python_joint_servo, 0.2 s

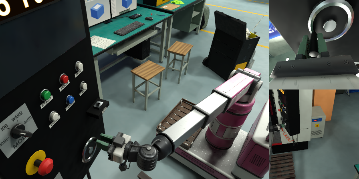R joints -82 99 194 231 -86 -66 80, 244 999 1070, 96 29 1, -29 96 0, 20. Camera -130 1266 1693, 48 -60 -64, -78 -63 0
arm.servo_j([-1.434, 1.729, 0.194, 0.231, -1.504, -1.145, 1.400])
arm.gripper.move(0.020)

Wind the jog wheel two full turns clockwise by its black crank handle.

arm.servo_j([-1.434, 1.693, 0.192, 0.229, -1.518, -1.143, 1.436])
arm.gripper.move(0.017)
